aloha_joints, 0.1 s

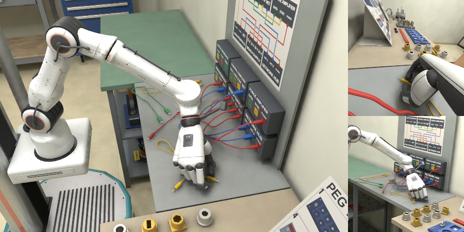R joints 18 24 99 -70 65 121, 626 -340 -2, 35 -19 -92, -48 -88 0, 4, tips 25 48 154, 26 85 157, 9 62 105, -14 57 94, -31 56 84. Torso joints 320. Base. Camera 428 -953 775, 11 78 -62, 99 -16 -3
[0.308, 0.418, 1.721, -1.214, 1.138, 2.113, 0.03, 0.025, 0.048, 0.154, 0.026, 0.085, 0.157, 0.009, 0.062, 0.105, -0.014, 0.057, 0.094, -0.031, 0.056, 0.084, 0.320, 0.000, 0.000, 0.000]

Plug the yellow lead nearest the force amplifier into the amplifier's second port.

[0.308, 0.420, 1.725, -1.215, 1.134, 2.118, 0.03, 0.025, 0.048, 0.155, 0.025, 0.085, 0.157, 0.009, 0.062, 0.106, -0.014, 0.057, 0.094, -0.030, 0.055, 0.084, 0.320, 0.000, 0.000, 0.000]
